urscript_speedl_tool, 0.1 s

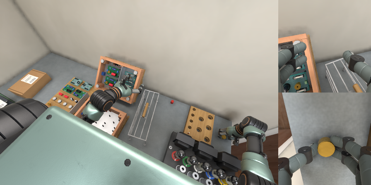R 558 789 180, 0 100 0, -90 0 44, 16, tips 0 -17 144, 12 17 146, -12 16 146. L -16 488 401, 57 38 73, 76 10 -64, 59, tips 0 39 146, 12 -37 147, -12 -37 147. Base. Camera 1609, 0 83 56, 100 0 0

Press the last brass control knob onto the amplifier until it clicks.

speedl(in_tool([0.004, 0.003, -0.086, 0.00, 0.00, 0.00]), a=5) # right
rq_move(252) # right
set_thumb([0.000, 0.000, 0.000]) # right
set_index([0.000, 0.000, 0.000]) # right
set_middle([0.000, 0.000, 0.000]) # right
speedl(in_tool([0.000, 0.000, 0.000, 0.00, 0.00, 0.00]), a=5) # left
rq_move(135) # left
set_thumb([0.000, 0.000, 0.000]) # left
set_index([0.000, 0.000, 0.000]) # left
set_middle([0.000, 0.000, 0.000]) # left
set_base([0.000, 0.000, 0.00])
